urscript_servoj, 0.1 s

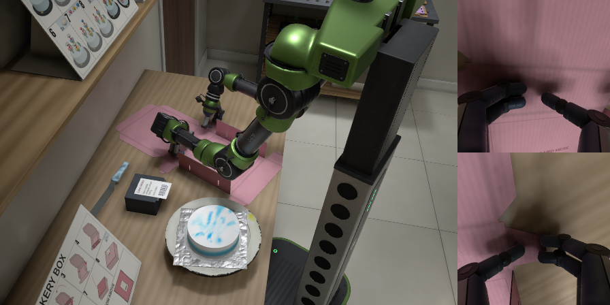R joints -2 17 76 31 -91 93, 564 -170 6, 0 -16 -99, 0 -99 16, 19, tips 0 -21 130, 12 18 131, -12 12 126. L joints -8 18 69 51 -81 92, 567 35 5, 0 -20 -98, 0 -98 20, 20, tips 0 19 129, 12 -18 131, -12 -18 131. Torso joints 668. Base. Camera -280 1068 1221, 38 -63 -68, -83 -56 5
servoj([-0.0371, 0.2888, 1.3218, 0.5333, -1.5880, 1.6272]) # right
rq_move(216) # right
set_thumb([0.000, -0.021, 0.130]) # right
set_index([0.012, 0.018, 0.131]) # right
set_middle([-0.012, 0.012, 0.126]) # right
servoj([-0.1454, 0.3161, 1.1995, 0.8971, -1.4216, 1.6142]) # left
rq_move(214) # left
set_thumb([0.000, 0.019, 0.129]) # left
set_index([0.012, -0.018, 0.131]) # left
set_middle([-0.012, -0.018, 0.131]) # left
set_torso([0.668])
set_base([0.000, 0.000, 0.0000])

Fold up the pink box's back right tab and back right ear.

servoj([0.0038, 0.2849, 1.2907, 0.6481, -1.5771, 1.5740]) # right
rq_move(225) # right
set_thumb([0.000, -0.015, 0.127]) # right
set_index([0.012, 0.015, 0.130]) # right
set_middle([-0.012, 0.017, 0.130]) # right
servoj([-0.1406, 0.3174, 1.1688, 0.9097, -1.4103, 1.5902]) # left
rq_move(197) # left
set_index([0.012, -0.027, 0.135]) # left
set_middle([-0.012, -0.026, 0.136]) # left
set_torso([0.667])
set_base([0.000, 0.000, 0.0003])
